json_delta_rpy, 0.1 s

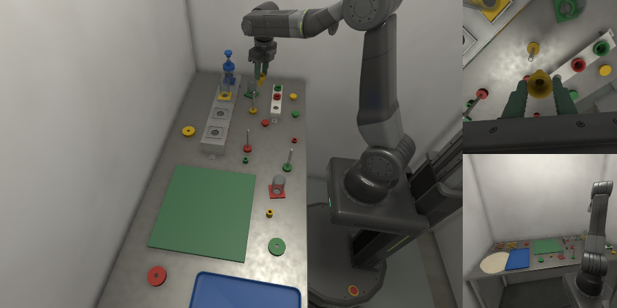R 477 -344 205, 0 0 -100, -57 -82 0, 34. Base. Camera 433 556 824, 12 -61 -78, -99 -17 -2

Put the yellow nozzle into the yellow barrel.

{"arm": {"position": {"x": 26.2, "y": -0.8, "z": 8.1}, "rotation": {"roll": 0.1, "pitch": 0.0, "yaw": 7.9}, "grip": 0.00}}
